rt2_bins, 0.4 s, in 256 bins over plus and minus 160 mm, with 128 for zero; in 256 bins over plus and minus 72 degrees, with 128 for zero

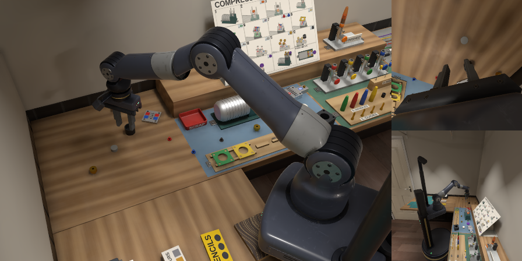R 684 -9 102, 0 0 -100, 100 7 0, 37. Base. Camera 79 685 964, 32 -63 -71, -89 -46 1

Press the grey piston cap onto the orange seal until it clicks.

0 158 163 94 128 128 138 168 128 128 128
